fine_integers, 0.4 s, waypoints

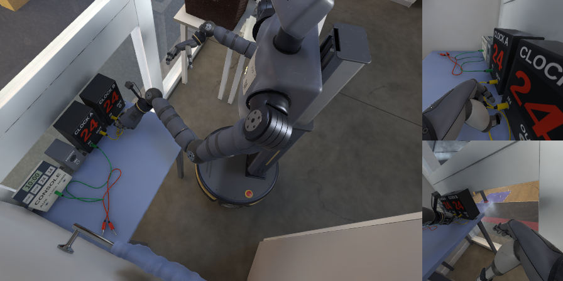R 417 -269 90, 5 81 -58, 100 -7 0, 96, tips 15 -12 123, 21 106 124, 4 106 125, -13 107 122, -28 104 102. L 632 64 43, 64 -17 -75, -25 -97 1, 14, tips 15 -26 124, 15 -68 125, 6 -44 74, -10 -40 66, -21 -39 59. Base. Camera 232 559 1052, -2 -42 -91, -99 -14 9
41679,-26915,9035,-17121,-16003,-8831,9600,1498,-1203,12307,2110,10565,12424,397,10633,12532,-1253,10668,12163,-2813,10436,10223,63180,6386,4348,28311,-3561,10650,1443,1531,-2634,12413,1537,-6800,12516,619,-4354,7410,-1012,-4006,6591,-2101,-3937,5906,0,0,0

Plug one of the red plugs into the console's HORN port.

41668,-26920,9057,-17122,-16007,-8832,9600,1492,-1200,12307,2113,10562,12425,393,10631,12533,-1256,10666,12164,-2816,10434,10224,61398,7993,7153,28578,-3905,9887,1431,1517,-2648,12414,1538,-6803,12515,574,-4367,7357,-1015,-3998,6577,-2139,-3953,5875,8,0,-4
